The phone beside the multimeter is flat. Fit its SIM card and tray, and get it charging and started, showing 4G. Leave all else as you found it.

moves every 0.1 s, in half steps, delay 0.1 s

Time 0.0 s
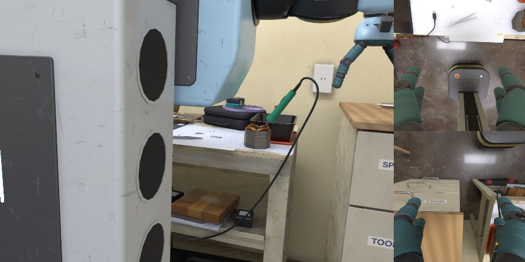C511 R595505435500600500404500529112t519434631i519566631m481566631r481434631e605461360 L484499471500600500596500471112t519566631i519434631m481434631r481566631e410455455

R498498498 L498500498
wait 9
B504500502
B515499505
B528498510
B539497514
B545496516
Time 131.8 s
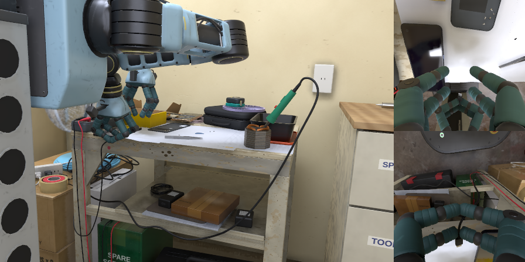C511 R447553479503598518408496538000t519496610i519507611m481507609r481491609e520485466 L458535508496599489593500463030t519523631i519477631m481477631r481523631e385476513

R430510493506500525500 L437500522479504509500
R429510497506500525500 L439504522483504509500
R432512505506500525500 L446512517
R439514514506500523500 L458516513
R459512523505500517500 L473512506
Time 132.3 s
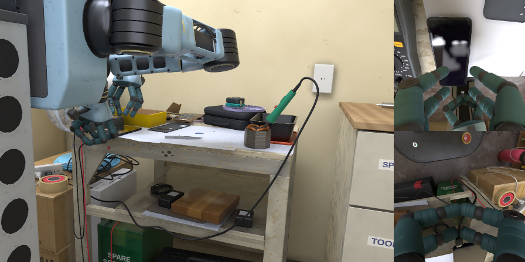C511 R432555479485596522410478538000t519496610i519507611m481507609r481491609e515490469 L445536512490597477592500460030t519523631i519477631m481477631r481523631e376479516

R480508527
R495504521 L496502501
hold
R501500504
hold
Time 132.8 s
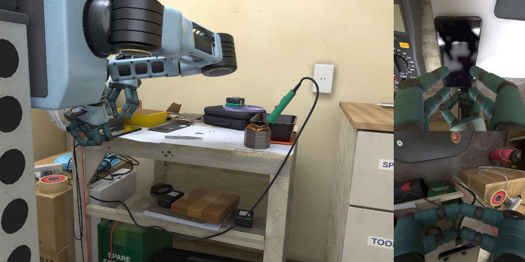C511 R428557483480595523412472538000t519496610i519507611m481507609r481491609e514492470 L443538513489597477592500460030t519523631i519477631m481477631r481523631e373480516

hold
hold
hold
hold
hold
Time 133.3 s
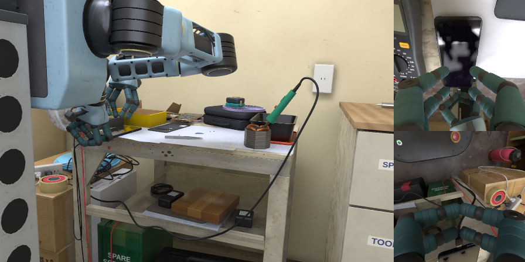C511 R428557483480595523412472538000t519496610i519507611m481507609r481491609e514492470 L443538513489597477592500460030t519523631i519477631m481477631r481523631e373480516

hold
hold
hold
L504502514
R498498500500500502500 L511506529504500497500
R498498502498500502500 L517508544
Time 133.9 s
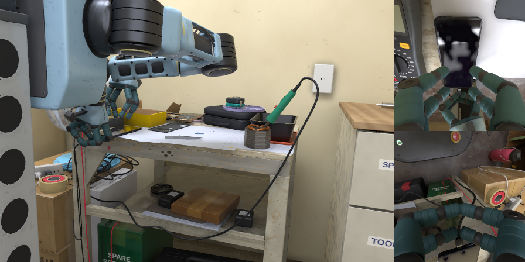C511 R428557483480595523412472538000t519496610i519507611m481507609r481491609e514492470 L443538514490597477592500460030t519523631i519477631m481477631r481523631e373480516

R498498502 L520510549506500497500
R498498502498500502500 L520510551508500497500
R498498502 L520512551508500497500
R500498502 L520516549508500497500
R500498502 L517522544506500497500
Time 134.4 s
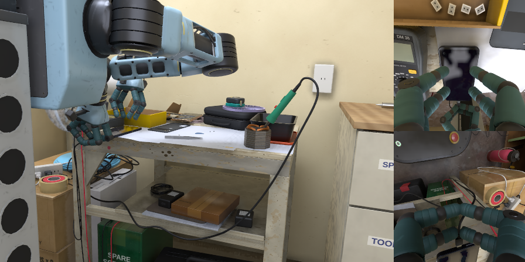C511 R428556484478595522412471538000t519496610i519507611m481507609r481491609e515492469 L447540524491598480592500460030t519523631i519477631m481477631r481523631e378481515

L511530531
L506534515
L501528504
L500518500
L500512498
